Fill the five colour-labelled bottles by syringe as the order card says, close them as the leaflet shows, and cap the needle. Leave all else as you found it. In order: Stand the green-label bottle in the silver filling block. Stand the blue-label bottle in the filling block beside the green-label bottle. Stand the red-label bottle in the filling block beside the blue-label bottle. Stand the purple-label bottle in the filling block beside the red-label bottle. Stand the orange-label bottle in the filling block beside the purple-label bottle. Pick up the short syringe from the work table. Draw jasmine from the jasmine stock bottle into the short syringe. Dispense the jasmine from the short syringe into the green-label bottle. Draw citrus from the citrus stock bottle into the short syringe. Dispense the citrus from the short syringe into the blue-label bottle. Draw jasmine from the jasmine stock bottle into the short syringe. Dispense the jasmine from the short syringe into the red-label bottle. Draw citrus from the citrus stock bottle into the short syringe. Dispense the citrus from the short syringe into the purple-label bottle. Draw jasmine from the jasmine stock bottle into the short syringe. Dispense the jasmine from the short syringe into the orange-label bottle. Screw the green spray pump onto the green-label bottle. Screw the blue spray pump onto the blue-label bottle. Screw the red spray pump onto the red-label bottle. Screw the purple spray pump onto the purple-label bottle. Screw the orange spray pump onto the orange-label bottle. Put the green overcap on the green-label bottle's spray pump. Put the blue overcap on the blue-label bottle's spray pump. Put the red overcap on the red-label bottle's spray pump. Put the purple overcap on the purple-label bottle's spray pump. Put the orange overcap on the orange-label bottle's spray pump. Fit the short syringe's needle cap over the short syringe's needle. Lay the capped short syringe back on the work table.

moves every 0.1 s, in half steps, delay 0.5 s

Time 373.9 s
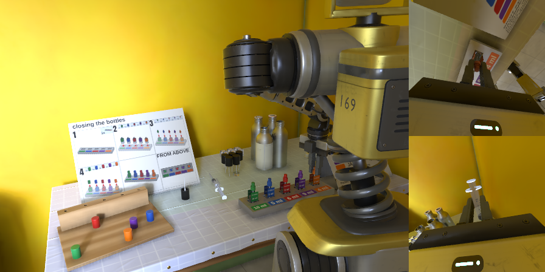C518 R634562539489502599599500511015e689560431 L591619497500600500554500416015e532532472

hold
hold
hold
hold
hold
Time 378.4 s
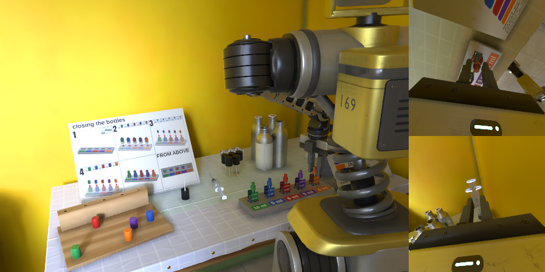C518 R634562539489502599599500511015e689560431 L591619497500600500553500415024e532533472

L408462457497464498500
L406464457497464498500
L406464457497464498500
L406464457497464498500
L407466456497464498503e405464454
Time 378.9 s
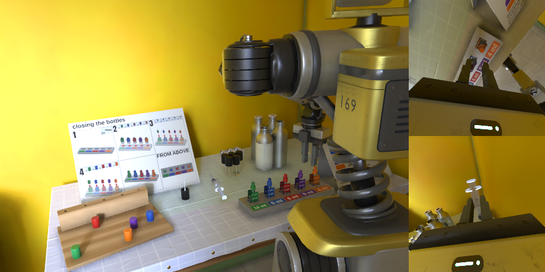C518 R634562539488502599599500512015e689560431 L583608493501600500563500422027e520521474

L406468457497462498500
L404474456494462498500
L401486454494464498500
L400496456496464499500
L402508455496462499500
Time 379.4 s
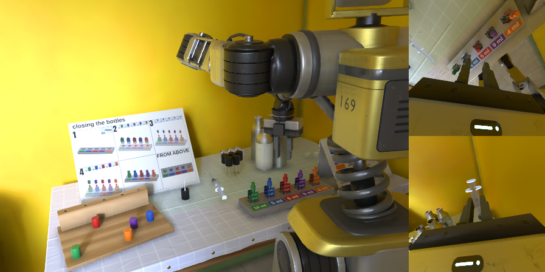C518 R634562539489502599599500511015e689559431 L555596481505600499587496451027e486509465

L404514456494464498500e420532390
L404518456494464498503e428540378
L402520455496464499500e443538371
L402520455496464499500
L402520455496464499500
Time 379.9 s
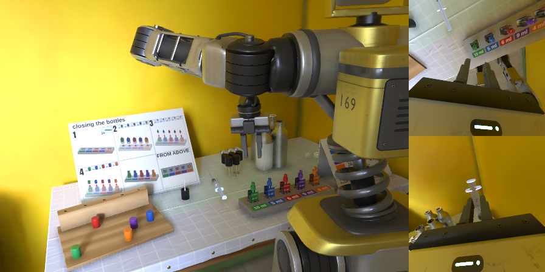C518 R634562539488502599599500512015e689559431 L531591470507600498598493480030e465506448

L402520455496464499500
L402520455494464498503
L403520458494464498500
L403520458496466499500
L402520455496466499500
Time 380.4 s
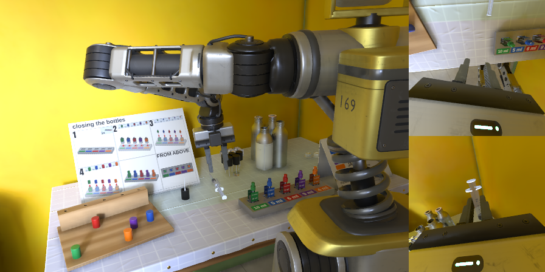C518 R634562539489502599599500511015e689560431 L505596458510599497598490515033e448515415

L404518456493464500500
L404520456493464500500
L403520458493464500500
L402520455493464500500
L402520455493466500500
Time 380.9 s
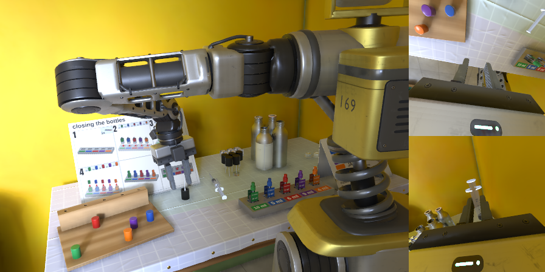C518 R634562539489502599599500511015e689560431 L475602444514599497586490550036e449520380

L404520456493466500500e502506497
L404520456493464500500e500506500
L403518458494464498500e495506514
L406522457494466498500e490502529
L412532462493468500500e483494549
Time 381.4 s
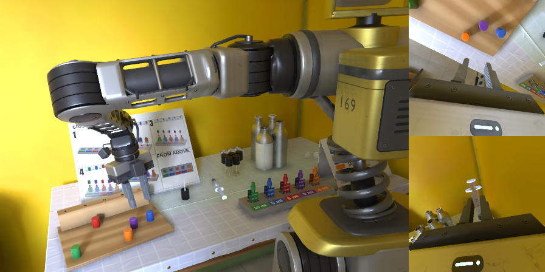C518 R634562539489502599599500511015e689560431 L451607433516599495566493575036e452520372

L426542466493474500500e480492569
L455548481497484501500e481496570
L478544493499492502500e488498560
L493526495
L498508499
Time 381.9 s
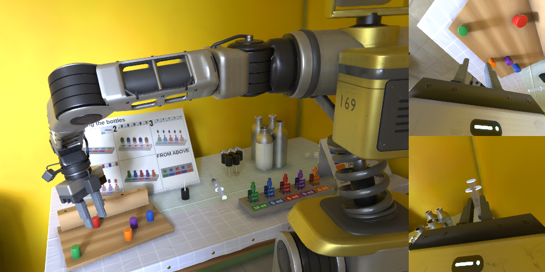C518 R634561539489502599599500511015e689559431 L423613420520598495535497594036e450520378

hold
hold
hold
hold
hold
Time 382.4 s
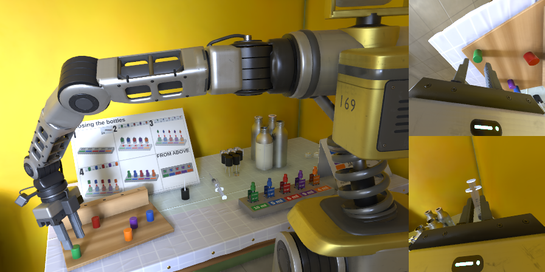C518 R634562539489502599599500511015e689560431 L414623417521598495525500597036e447520391

L499518502
L497534501500500500494
L497536501
L498530499
L498518499
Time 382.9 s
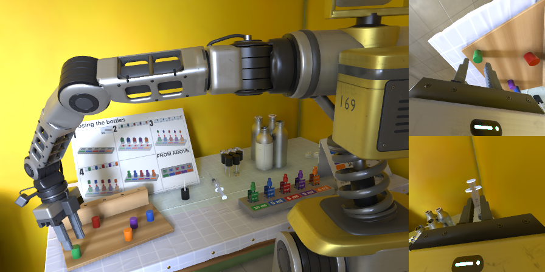C518 R634562539489502599599500511015e689560431 L414623416521598495525500597036e447520391

hold
hold
L500500500499500502483
hold
hold
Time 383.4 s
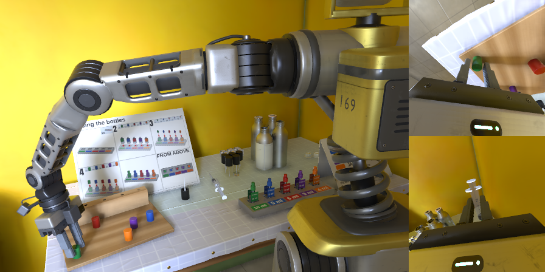C518 R634562539489502599599500511015e689560431 L414630417521598495525500597030e447523400

hold
hold
hold
hold
hold
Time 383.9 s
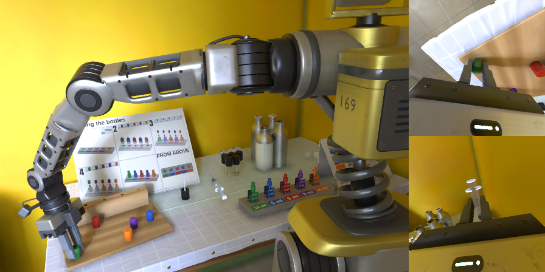C518 R634562539489502599599500511015e689560431 L413631417520598494525500597021e447523401

hold
hold
hold
hold
L503476499
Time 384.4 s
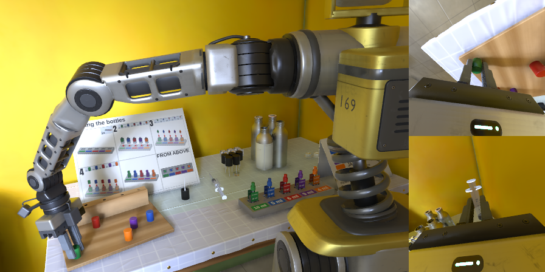C518 R634562539489502599599500511015e689560431 L413631417520598494525500597021e447523401

L503450499501500498500
L500434500e504476427
Re500498500 L502430501e509474438
L520440509e507476447
L541454518e509480451
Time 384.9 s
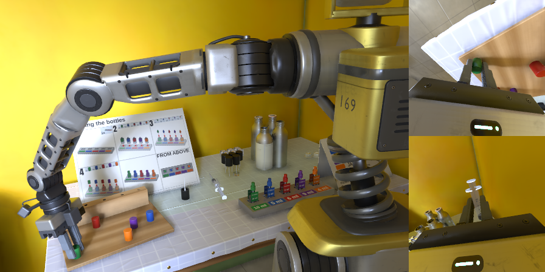C518 R634562539489502599599500511015e689560431 L413631417520598494525500597021e447523401

Re502498501 L568472532e510482464
L588488541500500500500e507488476
L596494544
L597494547
L598494545
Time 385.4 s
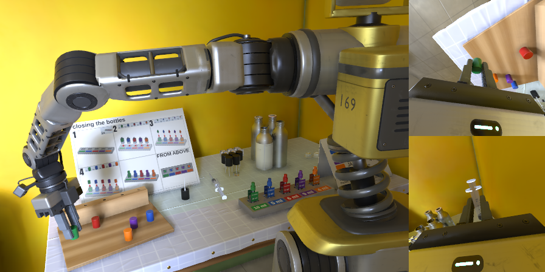C518 R634562539489502599599500511015e689559431 L415615417520598495525500597021e448517384

L598494545
L598494545
L596494544
L596494544
L596492544
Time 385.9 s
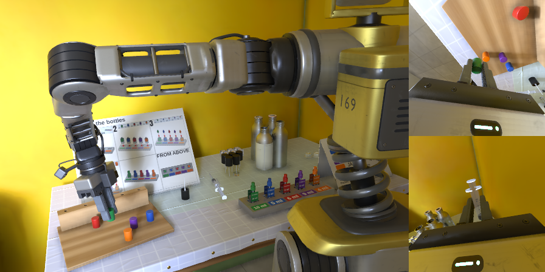C518 R634562539489502599599500511015e689559431 L438610428520598495525500597021e450513378

L596492544
L598494545
L598494545
L595494546
L595494546
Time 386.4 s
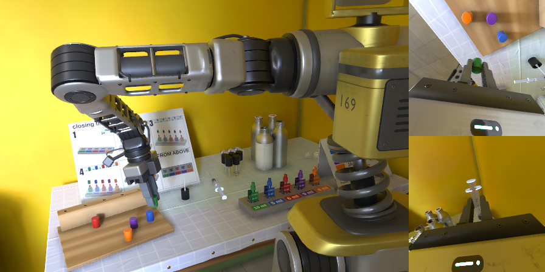C518 R634562539489502599599500511015e689559431 L464609440520598495525500597021e448514383

L596492544e510524592
L596492544e517520596
L595492546e526520600
L596494544
L595494546
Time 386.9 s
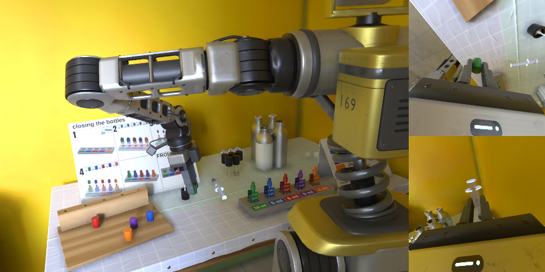C518 R634562539489502599599500511015e689559431 L491607452520598495525500597021e447521400

L590494542
L579496537
L552512523
L523526509
L506520502
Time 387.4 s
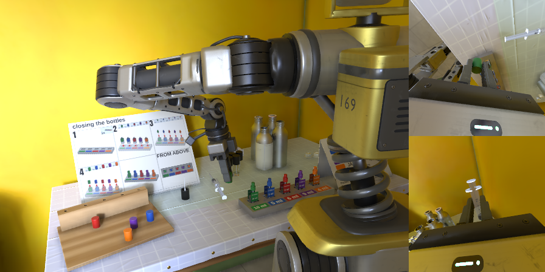C518 R634562539489502599599500511015e690559432 L517605465520598495525500597021e452527426

L501506503500500500500
L500500500
hold
hold
hold
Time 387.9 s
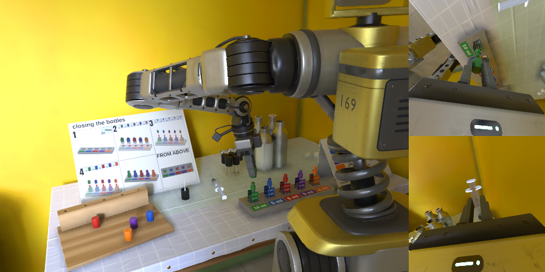C518 R634562539489502599599500511015e690559432 L535607473520598495525500597021e463533443

hold
L498500499
hold
hold
hold
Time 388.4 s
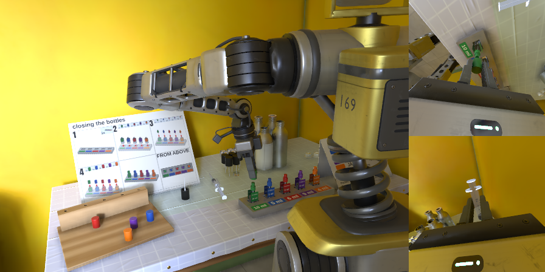C518 R634562539489502599599500511015e690559431 L535608473520598495525500597021e463533443

hold
hold
L500512500
L499524502
L499528502
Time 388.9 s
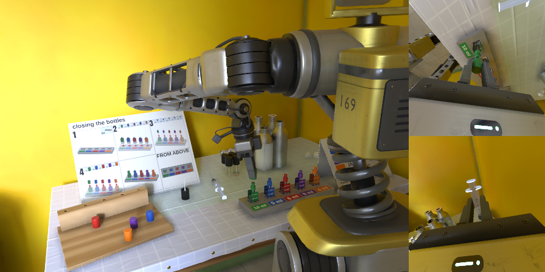C518 R634562539489502599599500511015e690559431 L534608473520598495525500597021e463533443

L499524502500506500500
L500520500500544500500
L500516500500582500500
L500510500500600500500e527492535
L497512498502604501500e530490538
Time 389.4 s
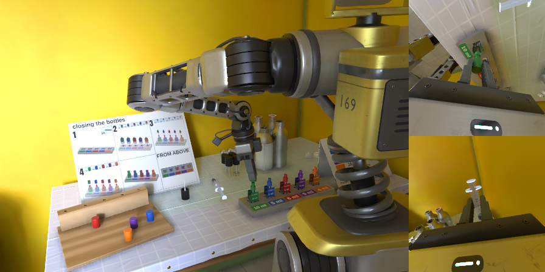C518 R634562539489502599599500511015e690559431 L534611473520598494525501597021e463535443

L497514498502604501500
L496514499501604503500
L494516498501604503500
L493516500502598501500
L493516500502562501500
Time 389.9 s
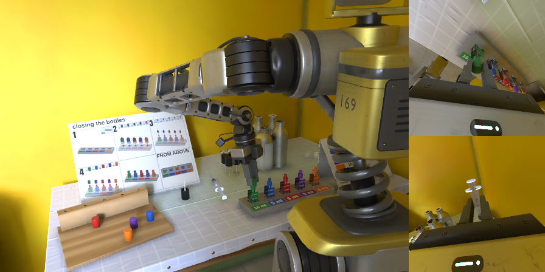C518 R634562539489502599599500511015e690559431 L535614473515598485569500572021e468535448

hold
hold
hold
L494508501
L494500501500492500500
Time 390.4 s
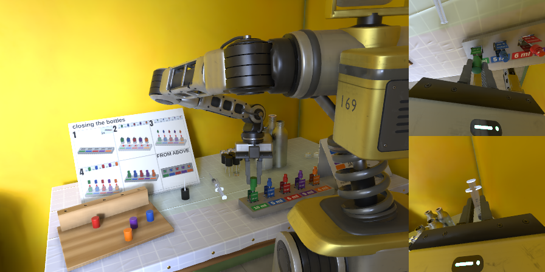C518 R634562539489502599599500511015e690559432 L535614472497598480599500485021e476532457

L494500501500456500500
L499500502502416501500
L500500500502398501500
L500500500500396500500e470504470
L502500501501396498500
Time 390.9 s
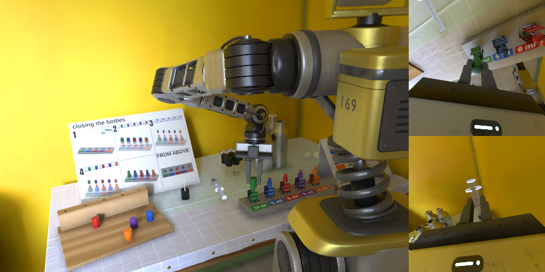C518 R634562539489502599599500511015e690559432 L534614472495598480597500475021e476532457

L502500501501396498500
L500500500498398499500
L500500500498412499500
L502504501500484500500e497498498
L500508500500560500500
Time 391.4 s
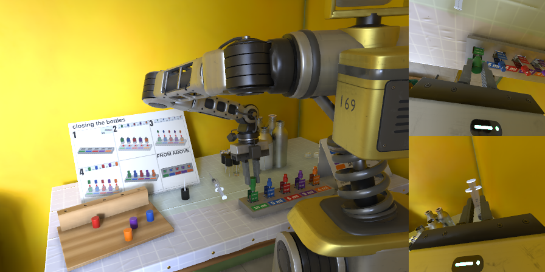C518 R634562539489502599599500511015e690559432 L534614473508598482589501545021e470534451

L498510499500596500500
L497512498502606501500
L498508499502606501500
L500502500501604503500
L497502501499604502500e534486535
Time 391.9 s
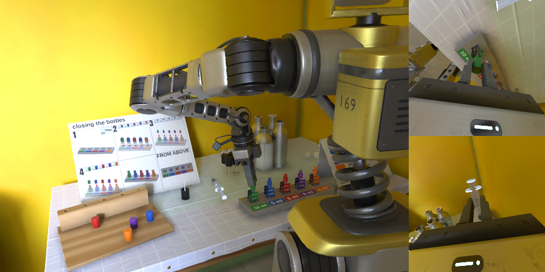C518 R634562539489502599599500511015e690559431 L534614473519598492539500592021e465535445

L497502501499596502500
L499500502500560500500
L500502500
hold
L500500500500500500500
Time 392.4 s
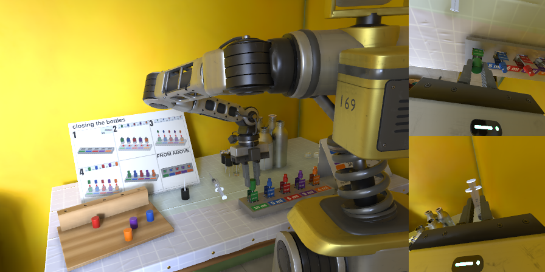C518 R634562539489502599599500511015e690559432 L534616473504598480598500522021e472534453

hold
hold
hold
L500506500
L500514500
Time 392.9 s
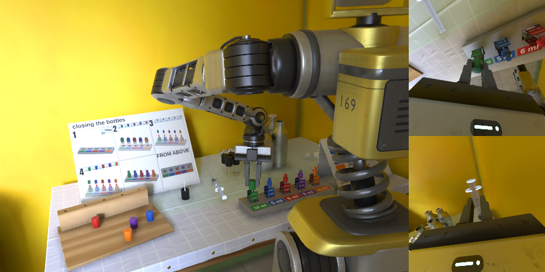C518 R634562539489502599599500511015e690559432 L534617473495598480597500476021e477532457

L500516500
L497520501
L497520501
hold
hold
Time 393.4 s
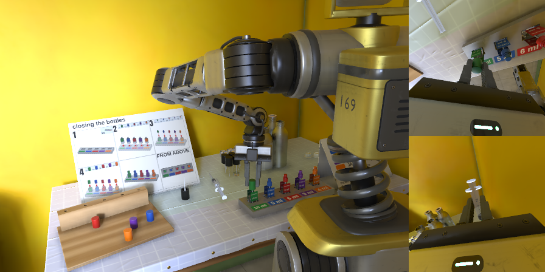C518 R634562539489502599599500511015e690559432 L534617473495598480597500475021e477533457

L497510501
L497502501502500501511
L497500501
hold
hold
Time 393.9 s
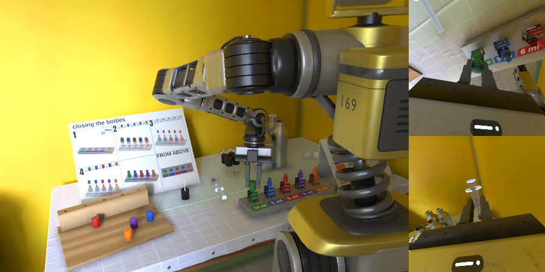C518 R634562539489502599599500511015e689559431 L534618472495598480597500475021e477533458

L500496500
L497474501
L491450499500498500500
L468440493503490499500
L441442487506482502500
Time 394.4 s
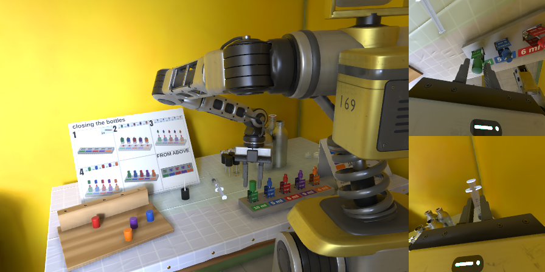C518 R634562539489502599599500511015e690559432 L534618473494598480597501475032e477533458

L420452482506476502500
L410466480506474502503
L404484478508474503500
L401496478508474503500
L399504477506472502500
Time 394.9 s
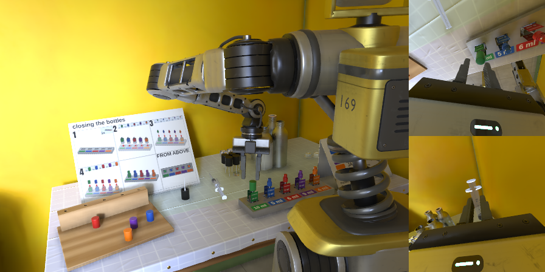C518 R634562539489502599599500511015e690559432 L531609472495598481598501478032e472528455

L399508477507474500500
L399508477506474502500
L399508477506474502503
L401512478507474500500
L401518478509472501500
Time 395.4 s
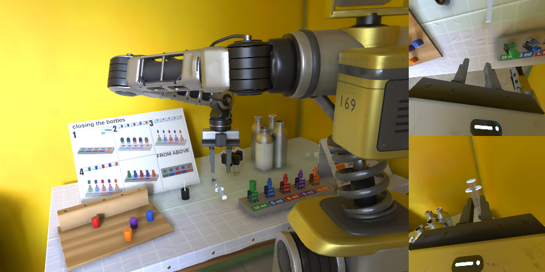C518 R634562539488502599599500512015e690559431 L506601467497599488600503502035e454522432

L405528479507472500500
L411542481507474500500
L424558484506478502500
L439566487504482501500
L464562492503488499500
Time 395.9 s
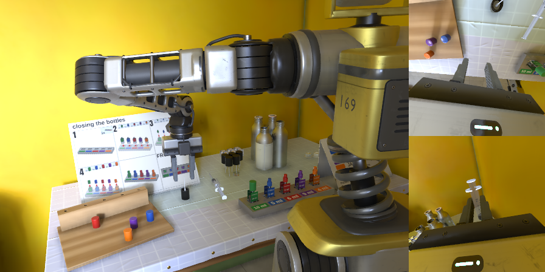C518 R634562539489502599599500511015e690559431 L476604460499600494595502530038e447519402

L485552497
L497530501
hold
hold
hold
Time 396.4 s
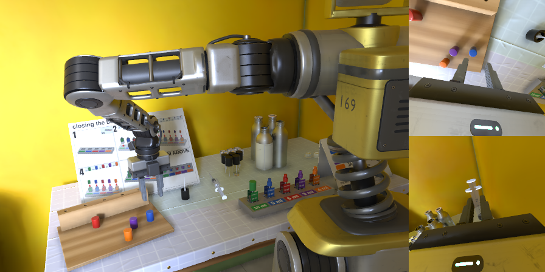C518 R634562539489502599599500511015e690559432 L456616455500600499587500549038e447520397

hold
hold
hold
L497518501
L496536502500498500492e500506524
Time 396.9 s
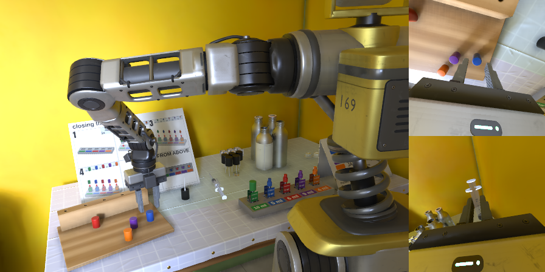C518 R634562539489502599599500511015e690559432 L454623455500600500586500550038e447521401

L499538502e501506530
L501528503
L500516500
L500506500
hold
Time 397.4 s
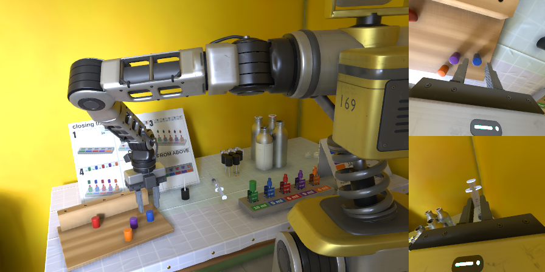C518 R634562539489502599599500511015e690559432 L454624455500600500586500551038e447522402

L500500500500500500483
hold
hold
hold
hold
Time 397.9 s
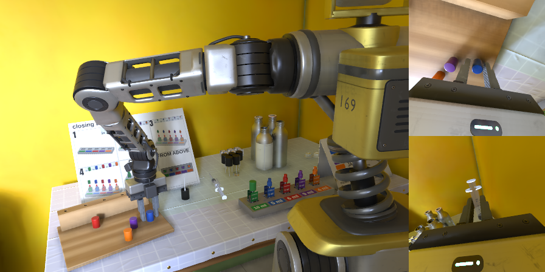C518 R634562539489502599599500511015e690559432 L454631455500600500586500551030e447523407

hold
hold
hold
hold
hold
